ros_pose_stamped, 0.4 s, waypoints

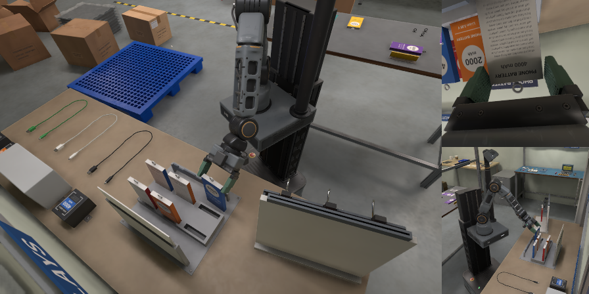R 443 300 154, 77 25 -58, -31 95 -1, 85. Base. Camera 596 670 786, -29 -57 -77, -84 53 -7
pose: {position: {x: 0.4434, y: 0.3002, z: 0.1541}, orientation: {x: -0.143, y: 0.878, z: 0.069, w: 0.451}}
gripper: {position: 0.0854}
base: {forward: 0.0000, left: 0.0000, turn_left: 0.000}

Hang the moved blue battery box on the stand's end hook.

pose: {position: {x: 0.4347, y: 0.2969, z: 0.1585}, orientation: {x: -0.144, y: 0.879, z: 0.068, w: 0.450}}
gripper: {position: 0.0926}
